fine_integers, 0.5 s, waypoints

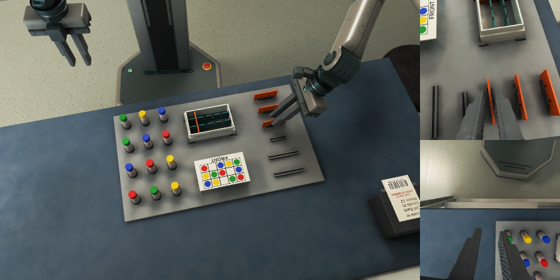R 463 -148 1054, 0 0 -100, 0 100 0, 28. L 558 378 851, 7 -49 -87, -99 -14 0, 17. Base. Camera 1053 152 1791, -42 2 -91, 6 100 0
46344,-14772,105380,10,-31390,13,2833,55842,37773,85082,20734,-18010,5471,1698,0,0,0

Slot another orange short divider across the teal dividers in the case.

46340,-14784,105381,10,-31390,8,2833,55846,37673,85559,20812,-17912,5490,0,0,4,-1
